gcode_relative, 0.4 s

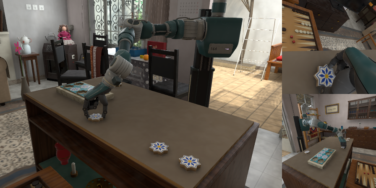R 508 -631 851, 0 0 -100, 8 -100 0, 29, tips 15 15 125, 15 76 126, 7 44 70, -10 40 62, -21 40 56. Base. Camera 1310 -495 1229, -94 5 -33, 5 100 3

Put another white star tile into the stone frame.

G91 G1 X-15.2 Y-8.4 Z36.0 A0.1 B-0.2 C-0.9 S14.4
M100 (middle) 0.0 0.1 -3.2
M100 (ring) 0.1 -0.1 -2.3
M100 (little) -0.6 0.4 -1.9
